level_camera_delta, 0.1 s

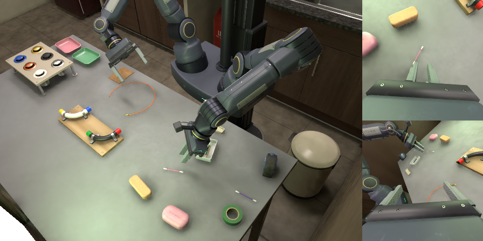R -244 736 937, 54 50 -68, -84 42 -35, 110. L -52 843 586, -47 88 -7, -15 0 99, 24. Camera 901, -5 75 66, 100 7 0

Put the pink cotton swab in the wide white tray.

R500500500500500500500 L487502490499519500500
